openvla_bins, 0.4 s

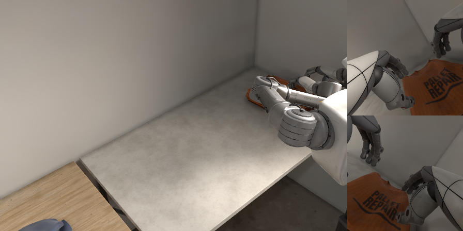R 740 -175 1867, -36 50 78, -63 -75 19, 54, tips 13 16 134, 24 86 136, 6 86 135, -11 86 131. L 642 -127 1794, -15 41 90, 52 81 -28, 54, tips 13 -16 134, 25 -86 135, 7 -86 135, -12 -86 132. Base. Camera 1195, -8 -80 -60

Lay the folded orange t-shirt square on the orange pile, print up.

116 104 122 122 138 125 133 128 128 128 128 128 128 128 128 128 128 128 128 110 107 106 112 137 127 132 128 128 128 128 128 128 128 128 128 128 128 128 128 128 128
